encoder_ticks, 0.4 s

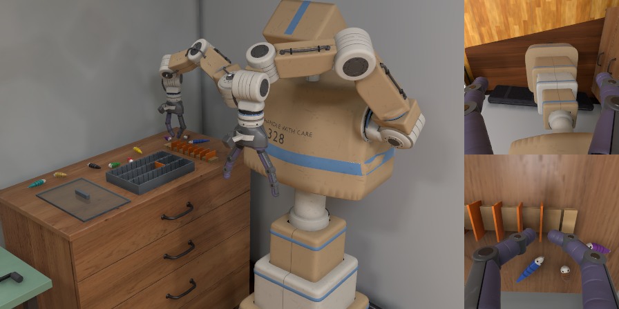R joints 65 124 -116 55 -55 39 120, -140 -748 67, 0 0 -100, 1 -100 0, 13, tips 0 -15 146, 0 15 147. L joints 143 -5 -126 77 -63 58 -100, 401 81 294, 0 0 -100, 0 -100 0, 126, tips 0 75 146, 0 -74 147. Torso joints 462. Base. Camera 1336 832 856, -70 -60 -38, -65 76 0
2785,3453,731,2670,1424,2488,3408,13,0,-15,146,0,15,147,3672,1987,620,2922,1329,2711,908,126,0,75,146,0,-74,147,462,0,0,2048

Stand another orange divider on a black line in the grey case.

2833,3441,691,2664,1438,2465,3417,13,0,-15,145,0,15,147,3672,1986,620,2922,1329,2711,908,126,0,75,146,0,-74,147,462,0,0,2048
